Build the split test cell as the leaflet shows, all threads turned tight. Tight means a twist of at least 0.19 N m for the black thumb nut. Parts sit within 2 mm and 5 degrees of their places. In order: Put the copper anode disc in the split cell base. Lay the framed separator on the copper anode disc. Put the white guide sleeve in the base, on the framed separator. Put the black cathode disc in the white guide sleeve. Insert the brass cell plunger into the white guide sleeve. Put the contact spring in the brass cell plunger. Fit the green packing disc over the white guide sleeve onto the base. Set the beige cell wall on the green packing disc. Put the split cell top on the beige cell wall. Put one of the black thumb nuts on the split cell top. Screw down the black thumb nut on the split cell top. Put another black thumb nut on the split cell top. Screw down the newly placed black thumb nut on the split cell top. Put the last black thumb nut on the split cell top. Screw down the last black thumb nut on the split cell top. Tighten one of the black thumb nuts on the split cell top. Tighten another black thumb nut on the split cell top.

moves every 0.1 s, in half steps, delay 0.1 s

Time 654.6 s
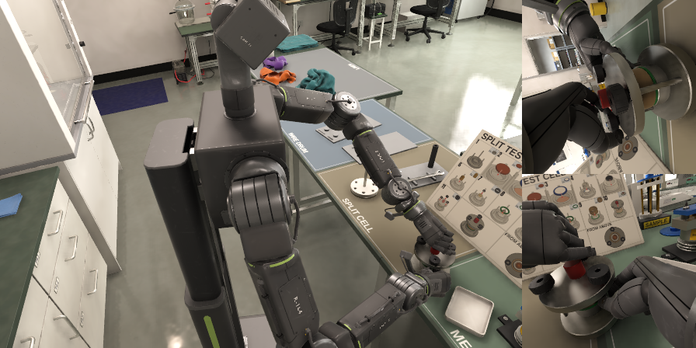C537 R602702397520559578597499476000t514535603i515540604m505538553r491536547l482535543e508665327 L616690408582557492510500599017t514478603i512436605m506463555r492465548l482465544e551623489

Rt500516492i503485492 Li500502500m500500505r500501505l500500503
Rt499514494i502487494l500500499 Lm500501503r500500503l500500501
Rt500516493i503486493 Ll500500501
Rt499514494i502488494 Li500502500l501501501
Rt499507497i501494498
Rt499511495i502491496 L498498500
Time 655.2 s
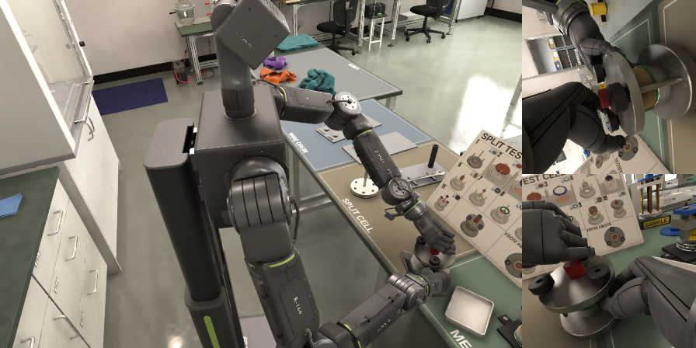C537 R602702397520559578597499476000t514535603i515540604m505538553r491536547l481535542e508665327 L616690408582557492510500599020t513483605i512437605m506463560r492466554l482467548e551623489

Rt498508497i500495498 L496498497500496500500i501502500
L497498495500490500500i501502500
Rt497511496i499492497 L495498493500480500500
Rt499511495i501491496 L495498491500470500500i500502500
Rt499508497i501494497 L496498489500462500500i500501500e517490460
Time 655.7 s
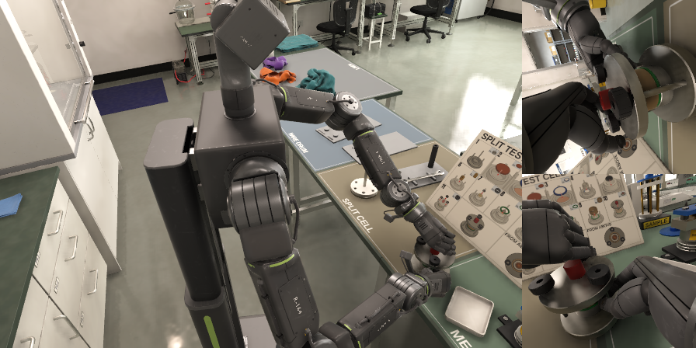C537 R602702397520559578597499476000t513535603i514541605m505538553r491536547l481535542e508665326 L615690407582557499501500600019t513483605i513439605m506463560r492466554l482467548e553622486

L498498488500458500500i499499500m500500501r500500501l500500501e516494454
Rt500508497 L498498489500456500500i500499500e514500452
Ri501494498 L497498491502456500500i500499500m500500501l500500501
L497500495502460500500m500500501l500500501
L497500495502466500500r500500501
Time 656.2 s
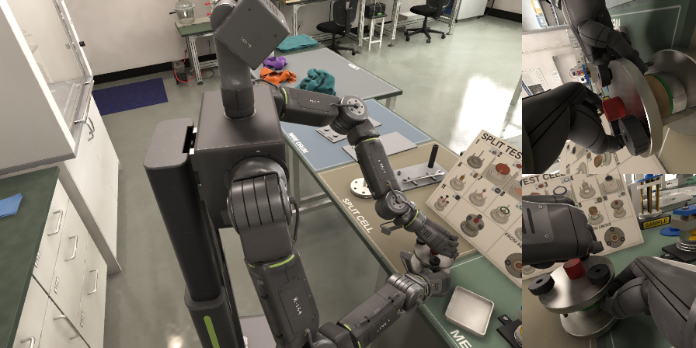C537 R602702397520559578597499476000t513534603i514541604m505538553r491536547l481535542e508665327 L615690406578558524471500596020t513483605i513438605m506463561r492466555l482467549e555621477

L498498498500476500500
Lt500497500i500503500
L498498502500494498500t500494500i500505500
Li500505500
Lt500495500i500505500
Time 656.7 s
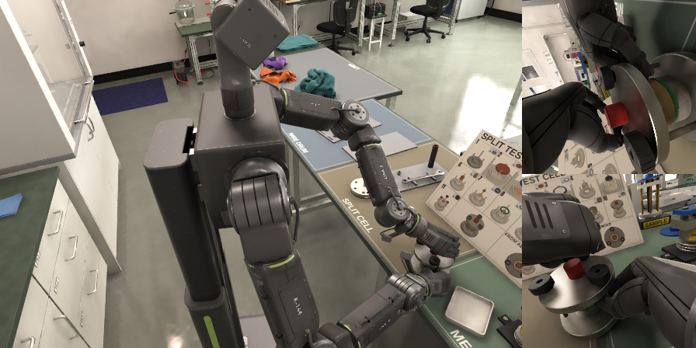C537 R602702397520559578597499476000t513534603i514541604m505538553r491536547l481535542e508665326 L615690406575557533460500592014t513479605i513442605m506463562r492466556l482467550e555623474

L498498500500500500500t500500499i500505500
Lt501492498i501509498
Lt503475491i504524490m500500498r499500498l500500498
Lt505461480i507536479m500500497
L498498502500504500500t505458476i507538476r500500497l501500498
L497500504500520500500t505458476m500500497l501499498
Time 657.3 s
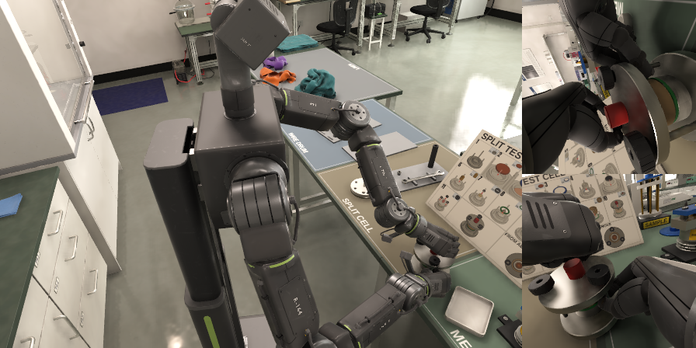C537 R602702397520559578597499476000t513534603i514541604m505538553r491536547l481535542e508665326 L615690406575557533460500592010t513477604i514446605m506463560r491466554l482467548e555623474

L497498506500538500500i508538476r500500498e491500545
L497498508500552500500t505460477i508539475m500500497r500500498l500500498
L499498508500560500500r500500498l500500498
Rt499511496i501494497 L499498508498562500500t504463479i509541474m500500497r500500498
Rt500513494i502492496 L499498508498558500500
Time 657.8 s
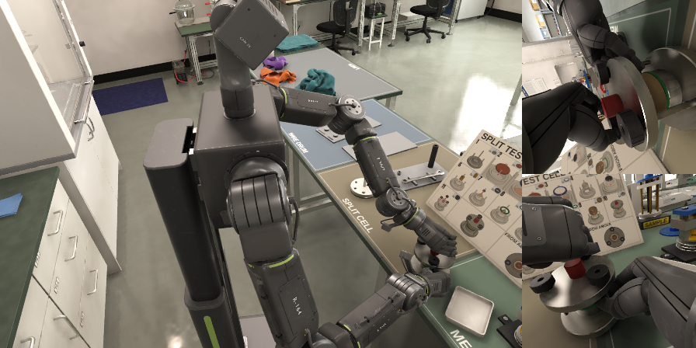C537 R601702397520559578597499476000t514533604i514540604m505538553r491536547l481535542e508665326 L616689406582557506493500600007t516472603i512441605m506463555r492466550l482466545e553622484

Rt500516493i502490495 L497500506500542500500t502466481i510544473m500500498r500500498l500499498
Rt500518492i502489495 L491498503500524500500
Rt499521490i501488494
Rt500523489i502486493 L490498500t501468482i509544474m500499499r500499499l500499499
hold
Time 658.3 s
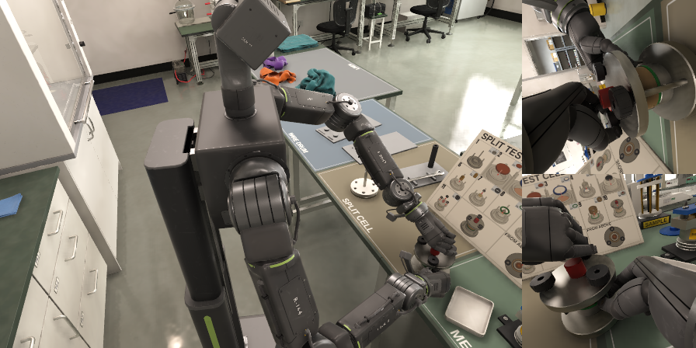C537 R601702397520559578597499476000t514534603i515538603m505538553r491536547l481535542e508665327 L616690407582557492511499599007t515471602i512440605m506463553r492466548l482465543e552623488

hold
Rt500522489
Li510545472r499499499
hold
Lt500469483i509545473
L494498499t499483493i504526491
Lt501500500i500500501r501500500
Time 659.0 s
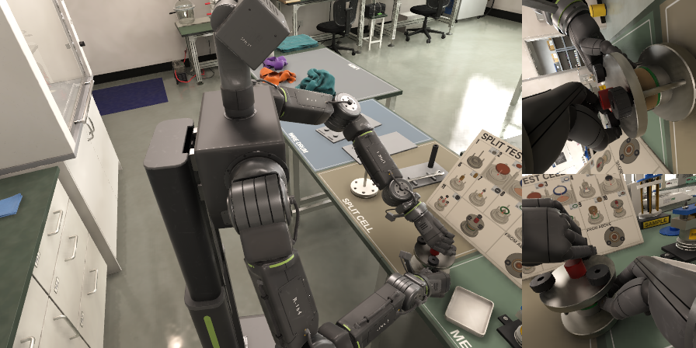C537 R601702397520559578597499476000t514534603i515538603m505538553r491536547l481535542e508665327 L616690407582557491511500599008t514472603i512441605m506462553r491465547l482465543e552623488

Lt501500500i500499500
Lt501500500i500498500
Lt500500499i500498499
Lt500501499i500497499
Lt499507500i500497500m500501504r499501503l500501503
Lt499510501i501499500m500500505
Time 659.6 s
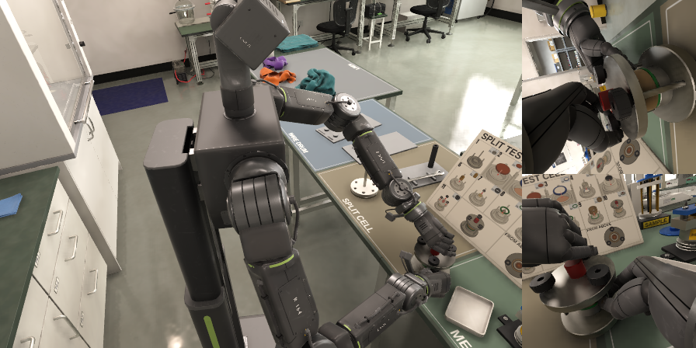C537 R601702397520559578597499476000t514535603i515538603m505538553r491536547l481535542e508665327 L615690407581557491511500599013t515475603i512436605m506462553r492465547l482465543e551623488

Lt498508501i501502500m500500505r500502504l500502505
Lt499503501m500500505r500501505l500501503
Lm500501504l500500502
Lm500501503r500499503l500500501
Lr500500502l500500501
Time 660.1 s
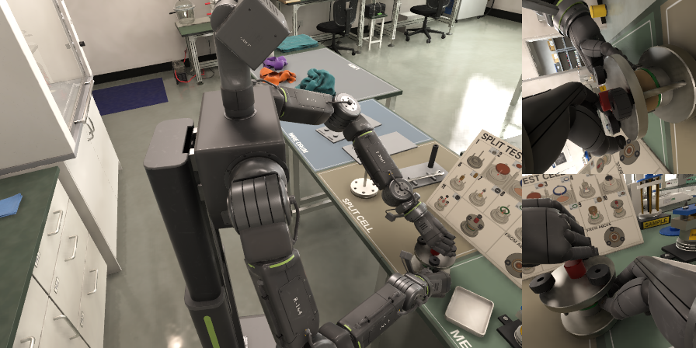C537 R602702397520559578597499476000t514535603i515539604m505538553r491536547l481535542e508665327 L615690406581557491511500599020t513483604i513438605m506464561r492467554l482466548e551623488

Lr500500501
Ll501501502
Lm500499501
hold
L498490502
L496480501
L493458503
L485442508t499502500i500499500
